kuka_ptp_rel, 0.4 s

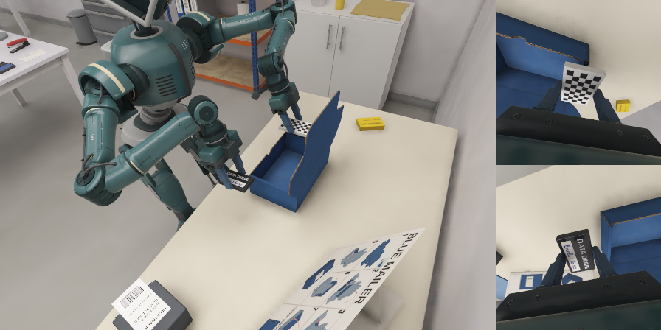R joints 73 47 -59 114 -112 102 -122, 481 -206 146, 34 -1 -94, 0 100 -1, 51. L joints 104 32 -102 108 76 -78 82, 505 104 128, 41 3 -91, -8 100 0, 59. Torso joints 364. Base. Camera 849 -643 762, -42 57 -71, 84 54 -6

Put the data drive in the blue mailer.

R: PTP_REL {A1 0.16, A2 -0.11, A3 0.03, A4 -0.02, A5 0.09, A6 0.18, A7 0.06}
R: GRIP(41.6)
L: PTP_REL {A1 -1.95, A2 -11.44, A3 1.03, A4 -12.41, A5 0.71, A6 1.42, A7 -4.65}
L: GRIP(49.9)
SET_torso({t1 -1.0})
